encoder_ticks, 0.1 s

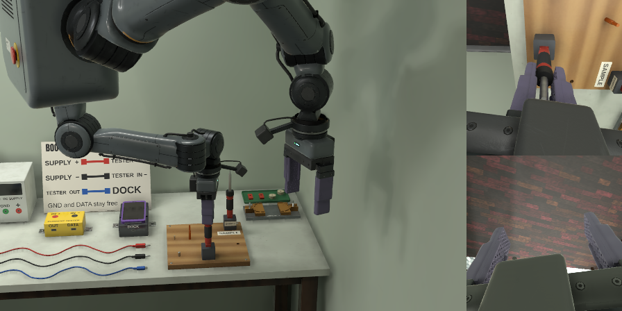R joints -27 121 6 127 -55 8 139, 350 -404 410, 0 0 -100, 0 -100 0, 94. L joints 2 -1 -35 88 69 -90 116, 376 107 133, 0 0 -100, 49 87 0, 21. Torso joints 646. Base. Camera -292 -1397 948, 41 84 -36, 90 -44 0
1740,3425,2119,3493,1426,2142,3629,94,2072,2039,1653,3048,2834,1019,3370,21,646,0,0,2048

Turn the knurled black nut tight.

1740,3425,2119,3493,1426,2143,3629,94,2052,2056,1664,3077,2694,1016,3196,17,646,0,0,2048
